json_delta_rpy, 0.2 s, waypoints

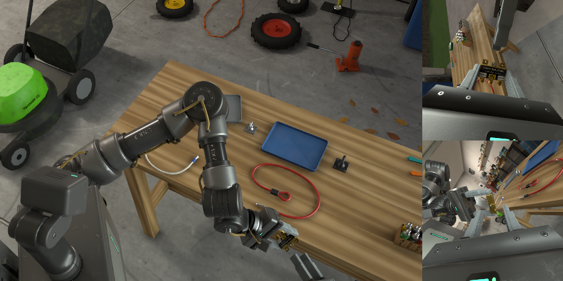R 581 -42 984, -17 98 -1, 70 12 -71, 44. L 563 21 991, 71 -23 -66, -70 -13 -71, 54. Camera 249 -361 2046, 17 58 -80, 96 -29 -1

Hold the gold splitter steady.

{"right": {"position": {"x": -3.9, "y": 15.3, "z": -0.2}, "grip": 0.30}, "left": {"position": {"x": 0.0, "y": 0.1, "z": 0.1}, "grip": 0.40}}
